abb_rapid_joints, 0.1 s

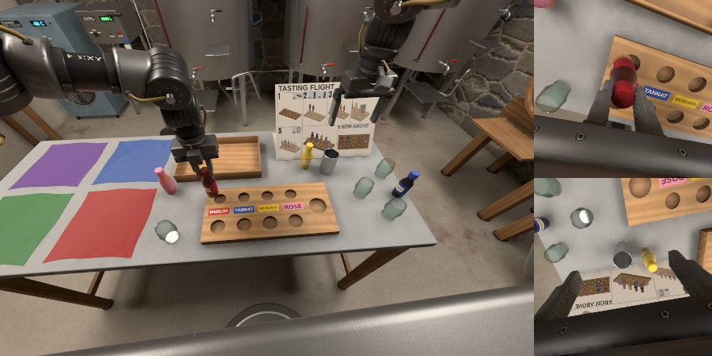R joints 131 28 -130 91 -72 35 146, 559 -297 306, 0 0 -100, 0 100 0, 110. L joints 109 16 -113 97 -70 16 -7, 535 131 171, 0 0 -100, 4 -100 0, 26. Torso joints 777. Base. Camera 126 -9 617, 63 -7 -77, -12 -99 0
T_ROB_R: MoveAbsJ [130.6,28.3,-129.5,91.4,-71.7,34.5,146.3], vmax, fine, tool0;
T_ROB_R: g_MoveTo 110.0;
T_ROB_L: MoveAbsJ [109.0,15.5,-113.3,96.8,-69.9,16.2,-7.1], vmax, fine, tool0;
T_ROB_L: g_MoveTo 26.2;
Set_torso [776.8];
Set_base [0.0,0.0,0.0];

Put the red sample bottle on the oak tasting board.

T_ROB_R: MoveAbsJ [130.6,28.4,-129.5,91.5,-71.7,34.5,146.3], vmax, fine, tool0;
T_ROB_L: MoveAbsJ [108.2,14.8,-111.6,96.5,-71.3,15.7,2.9], vmax, fine, tool0;
T_ROB_L: g_MoveTo 18.4;
